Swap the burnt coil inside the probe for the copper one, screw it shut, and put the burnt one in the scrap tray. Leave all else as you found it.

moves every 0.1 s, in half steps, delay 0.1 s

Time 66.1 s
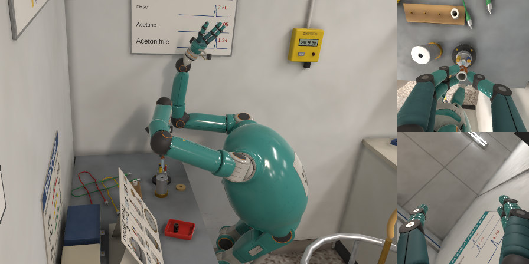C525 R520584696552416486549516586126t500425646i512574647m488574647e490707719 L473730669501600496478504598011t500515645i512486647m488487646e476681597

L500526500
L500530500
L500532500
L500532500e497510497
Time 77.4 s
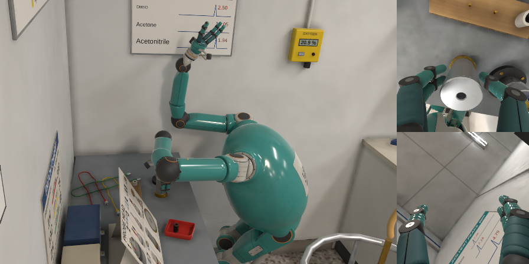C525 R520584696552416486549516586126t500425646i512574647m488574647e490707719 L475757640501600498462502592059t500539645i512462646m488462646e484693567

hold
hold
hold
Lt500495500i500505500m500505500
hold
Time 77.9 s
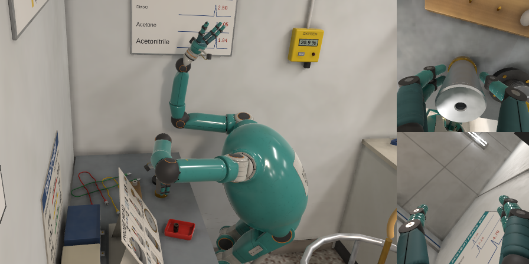C525 R520584696552416486549516586126t500425646i512574647m488574647e490707719 L475760640501600498462502592060t500539645i512462646m488462646e484694567

Lt500495500
Lt500495500i500505500m500505500
Lt500495500i500505500m500505500
Lt500495500m500505500
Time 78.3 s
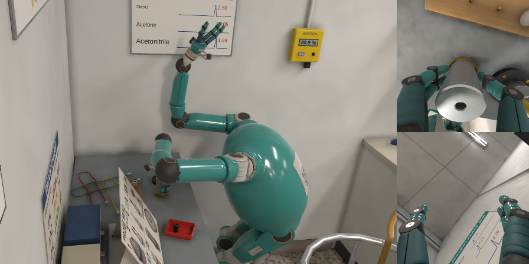C525 R520584696552416486549516586126t500425646i512574647m488574647e490707719 L475759640501600498462502592046t500532646i512469646m488469646e484694567

Lt500499500i500500501m500501500
Lt500491498i500506499m500506499
Lt500483495i500513497m500512497
Lt500477493i500517496m500517496
L500498500i500517496
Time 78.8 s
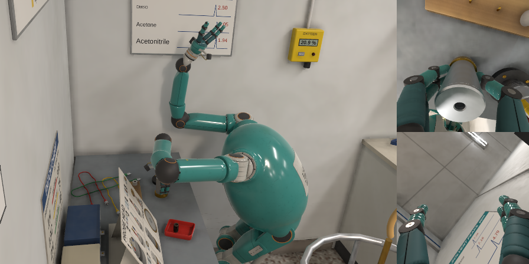C525 R520584696552416486549516586126t500425646i512574647m488574647e490707719 L475760640501600498462502592044t500530645i512470646m488469646e484694567

L500492500t500478493i500518495m500518495
L500480500
L500466500
L502450501500476500500
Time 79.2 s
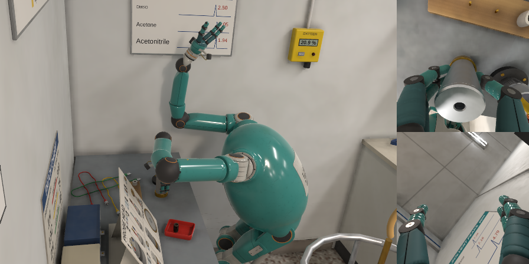C525 R520584696552416486549516586126t500425646i512574647m488574647e490707719 L475757640501600498462502592043t500530645i512470646m488470646e484693567

L500436503502432501500
L499422510502404501500e510458506
L500414516500396500500e508450515
L499412528500394500500e502450528
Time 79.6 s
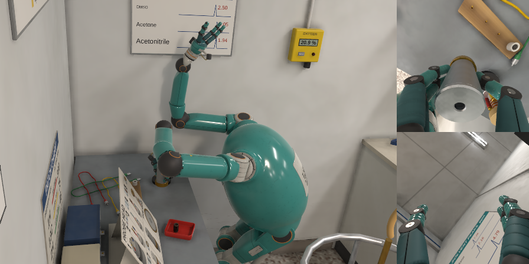C525 R520584696552416486549516586126t500425646i512574647m488574647e490707719 L475742641501600499420501560043t500530645i512470646m488470646e486686567

L497414540500394500500e497450540
L495424554500394500500
L494438569500394500500
L494458577501392498500
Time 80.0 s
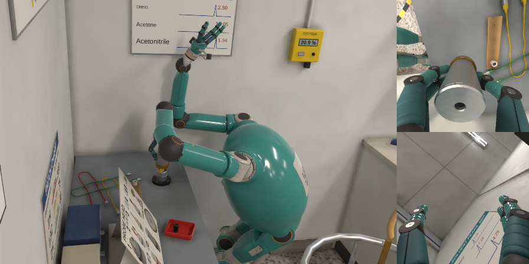C525 R520584696552416486549516586126t500425646i512574647m488574647e490707719 L474724651501600500401501485043t500530645i512470646m488470646e486676576

L496480581503392500500e493462573
L495500567503394500500e497470558
L497514543501392498500e500480537
L497518519501416498500e503488515
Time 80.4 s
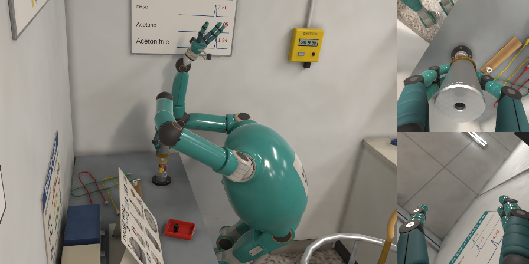C525 R520584697552416486549516586126t500425646i512574647m488574647e490707719 L473721667501600501443501418043t500530645i512470646m488470646e484668591

L498510506500460500500
L500502500
L500498500502500501500
hold
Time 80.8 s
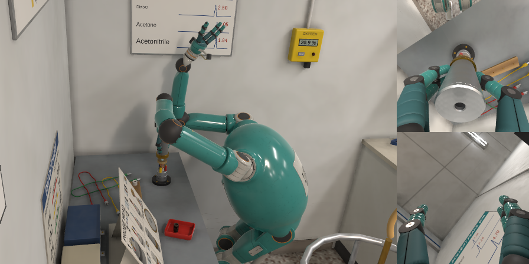C525 R520584696552416486549516586126t500425646i512574647m488574647e490707719 L473723668501600501468501405043t500530645i512470646m488470646e484666594

hold
L501506498
L503512500
L501516498
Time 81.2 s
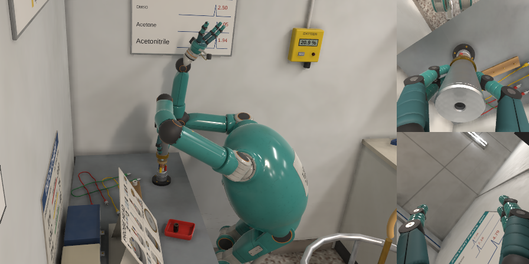C525 R520584696552416486549516586126t500425646i512574647m488574647e490707719 L473724668500600502468502405043t500530645i512470646m488470646e484666593

L500518500
L500516500
L500514500
L500512500
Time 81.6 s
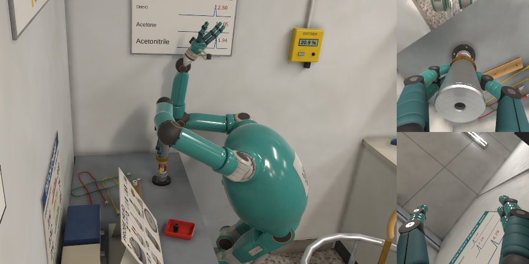C525 R520584696552416486549516586126t500425646i512574647m488574647e490707719 L473728668500600502468502405043t500530645i512470646m488470646e483668593

L500512500
L500512500
L500514500
L501520498
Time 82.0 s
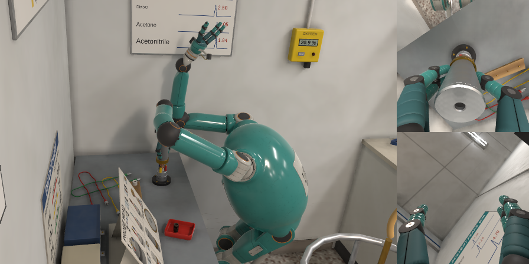C525 R520584696552416486549516586126t500425646i512574647m488574647e490707719 L473731668500600502468502405043t500530645i512470646m488470646e483669593

L500528500
L500536500
L500544500
L500550500
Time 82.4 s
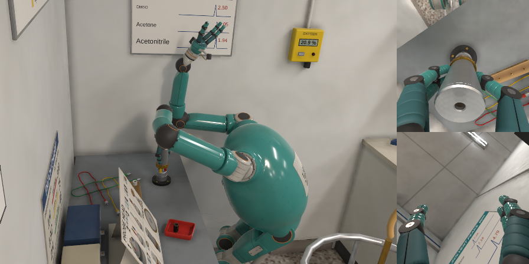C525 R520584696552416486549516586126t500425646i512574647m488574647e490707719 L473738668500600502468502405043t500530645i512470646m488470646e481671593

L500548500
L500540500
L500530500
L500520500
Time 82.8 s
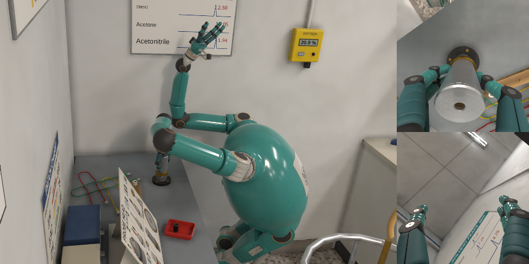C525 R520584696552416486549516586126t500425646i512574647m488574647e490707719 L473747668500600502468502405043t500530645i512470646m488470646e479676593

L502512501
hold
hold
hold
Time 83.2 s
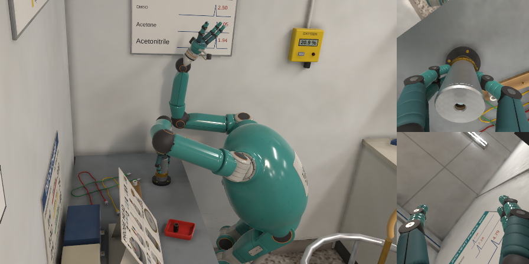C525 R520584696552416486549516586126t500425646i512574647m488574647e490707719 L473750668500600502468502405043t500530645i512470646m488470646e478677594

L500502500500498500500t500489497i500509498m500509498
Lt500499500i500501500m500501500
L500504500500498500500t500501500i500499500m500499500
L500510500501496498500t500502500i500497500m500497500
L500516500t500503500i500496500m500496500
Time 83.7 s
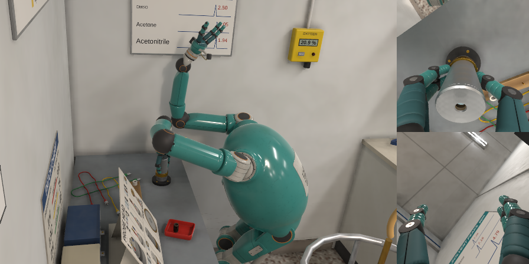C525 R520584696552416486549516586126t500425646i512574647m488574647e490707719 L473750668500600502469502405046t500532645i512469646m488469646e478677594

L499518502500496500500t500508500i500492500m500492500
L500516500500496500500t500510500i500492500
L500514500t500509500i500493500
L499506502t500504500i500497500m500497500
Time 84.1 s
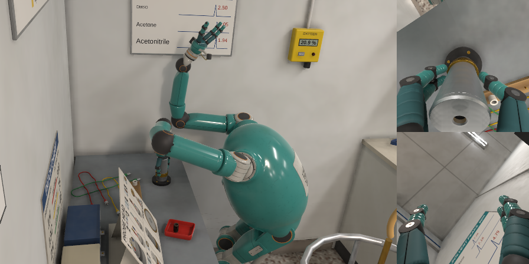C525 R520584696552416486549516586126t500425646i512574647m488574647e490707719 L473754668501600502472502404062t500541645i512461646m488462646e477679594

Lt500500501
Lt500498500
hold
Lt500496499i500504500m500504500
Lt500495500i500505500m500505500
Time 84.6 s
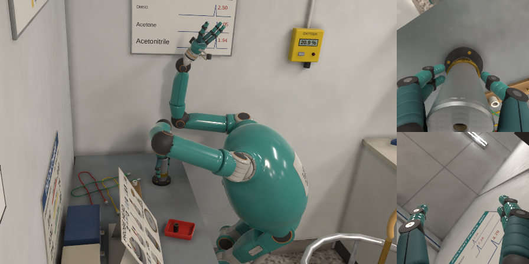C525 R520584696552416486549516586126t500425646i512574647m488574647e490707719 L473754668501600502472502404065t500541645i512460646m488460646e477679594

L500500500500502500500t500495500
L500500500500504500500t500495500i500505500m500505500
L500500500500514500500t500501500i500505500m500505500
L500500500500554500500t500501500i500505500m500505500e500500500
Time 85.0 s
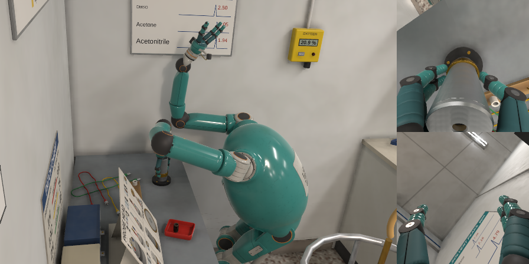C525 R520584696552416486549516586126t500425646i512574647m488574647e490707719 L473754668501600502470502405055t500537645i512465646m488465646e477679594

L500500500500596500500t500497500i500501500m500501500
L500500500500614500500t500490499i500505499m500505499
L498500499500618500500t500484497i500510498m500509498
L500500500500618500500t500484497i500512498m500512498
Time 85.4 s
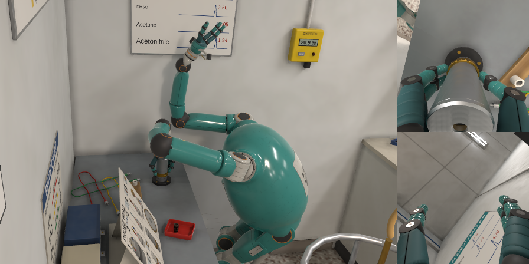C525 R520584696552416486549516586126t500425646i512574647m488574647e490707719 L473754668502600502415503447053t500536645i512466646m488467646e476681594

L500500500500618500500t500484497i500513498m500514498e495514503
L501500498500618500500
L501500498499618502500
L500502500499618502500e495512506
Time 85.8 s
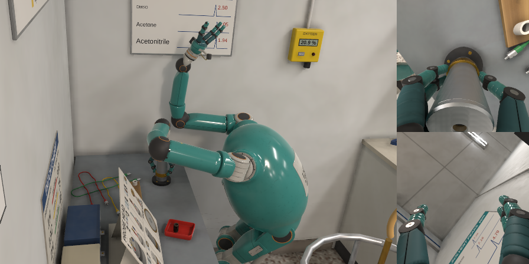C525 R520584697552416486549516586126t500425646i512574647m488574647e490707719 L473754668503600499405503532051t500536645i512467646m488467647e475685594

L500502500500618500500
L500500500500620500500
L500500500500620500500
L500502500500618500500e497510500
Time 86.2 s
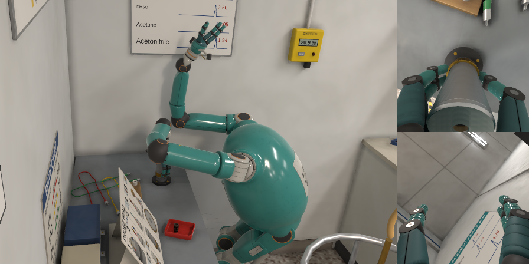C525 R520584696552416486549516586126t500425646i512574647m488574647e490707719 L473754668501600497467503594051t500536645i512467647m488467647e474689595

L500502500502618501500
L500500500502618501500
L500502500500618500500e498512496
L500502500500618500500
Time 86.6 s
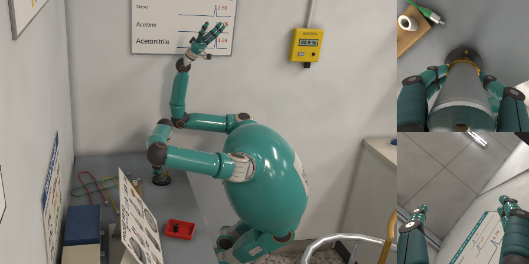C525 R520584696552416486549516586126t500425646i512574647m488574647e490707719 L473754668498600498561503579051t500536645i512467646m488467647e473692595

L500500500500618500500
L500502500500618500500e500508494
L500502500500620500500
L500500500500618500500
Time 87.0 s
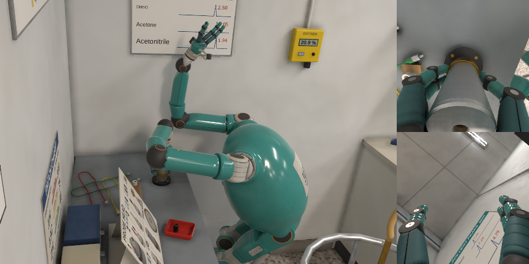C525 R520584696552416486549516586126t500425646i512574647m488574647e490707719 L473754668497600500600503501051t500536645i512467647m488467647e473695593

L500502500500618500500
L500502500500618500500e498510496
L500502500500618500500
L500502500500618500500
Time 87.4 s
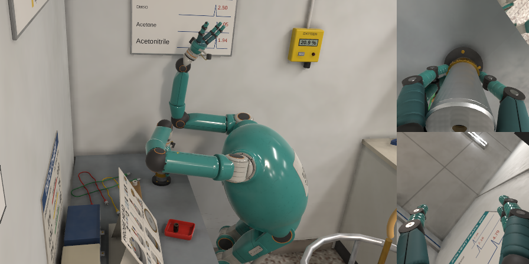C525 R520584696552416486549516586126t500425646i512574647m488574647e490707719 L473754668498600502572503431051t500536645i512467647m488467647e473697592

L500502500500612500500
L500502500499570502500
Le500496503
L500500500500504500500
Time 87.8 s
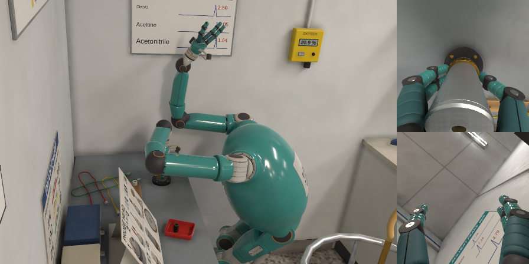C525 R520584696552416486549516586126t500425646i512574647m488574647e490707719 L473754668499600503516503401051t500536645i512467647m488467647e472700592

hold
hold
L500502500500498500500t500488498i500510498m500510498
L500502500500496500500t500496500i500503500m500503500
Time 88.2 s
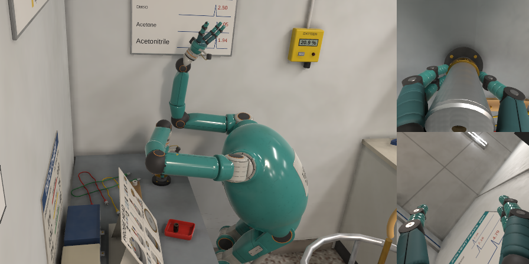C525 R520584696552416486549516586126t500425646i512574647m488574647e490707719 L473754668500600503516503401051t500536645i512467647m488467647e472699592

L500500500500494500500t500501500i500499500m500499500
L500500500500486500500t500502500i500498500m500498500
L500502500500448500500t500503500i500497500m500497500
L500502500500406500500t500504500i500496500m500496500
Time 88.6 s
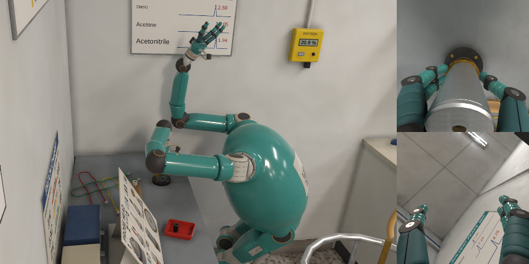C525 R520584696552416486549516586126t500425646i512574647m488574647e490707719 L473754668499600503527503404056t500538646i512465647m488465647e472699592

L502500501500386500500t500505500i500495500m500495500e500482506
L502500501500382500500t500502500
L500498500500382500500
L500500500501382498500i500499500
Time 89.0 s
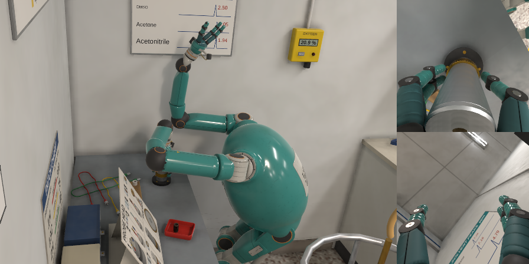C525 R520584696552416486549516586126t500425646i512574647m488574647e490707719 L473755668497600501590503456064t500542646i512460647m488461647e473696593

L500500500501382498500e502488504
L500500500500382500500
L500498500500382500500
L500500500500382500500e502486507
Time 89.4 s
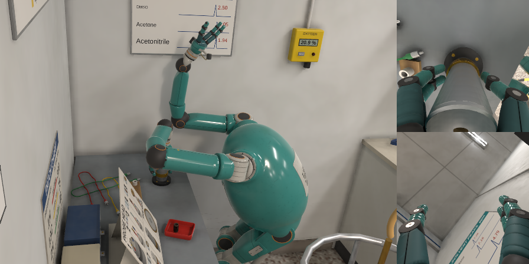C525 R520584696552416486549516586126t500425646i512574647m488574647e490707719 L473754668498600499585502552064t500542646i512460647m488460647e473694594

L500500500500382500500
L500500500500384500500
L500500500500384500500e503486503
L499500502500382500500
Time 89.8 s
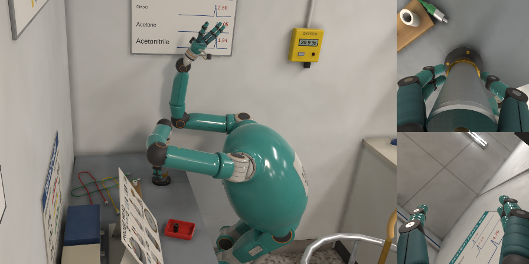C525 R520584696552416486549516586126t500425646i512574647m488574647e490707719 L473755668500600497525503597064t500542646i512460647m488460647e473692595

L500500500500382500500
L500500500500382500500e504484501
L500498500500382500500
L500498500500382500500
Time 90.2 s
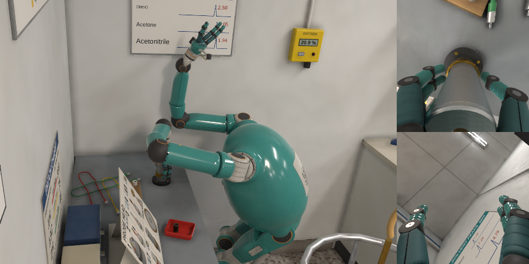C525 R520584696552416486549516586126t500425646i512574647m488574647e490707719 L473755668502600498440503580064t500542646i512460647m488460647e474689595

L498500499500384500500
L498500499500382500500e507482492
L500500500500382500500
L502500501500390500500
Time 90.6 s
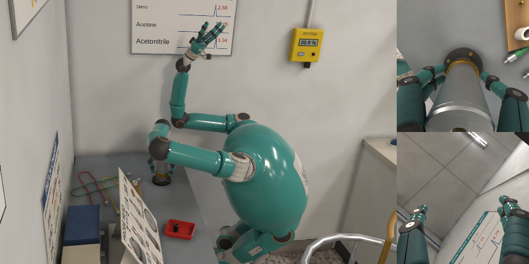C525 R520584696552416486549516586126t500425646i512574647m488574647e490707719 L473754668502600500400502504064t500542646i512460647m488460647e475686594

L500502500501432498500
L500500500501476498500
L500500500500496500500
hold
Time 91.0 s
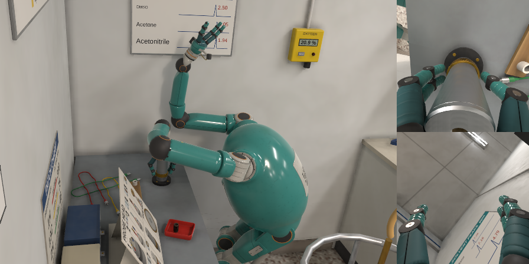C525 R520584696552416486549516586126t500425646i512574647m488574647e490707719 L473755668503600501407503463064t500542646i512460647m488460647e475684594

hold
L500500500500502500500t500496500i500504500m500504500
L500500500500504500500t500495500i500505500m500505500
L500500500500506500500t500495500i500505500m500505500
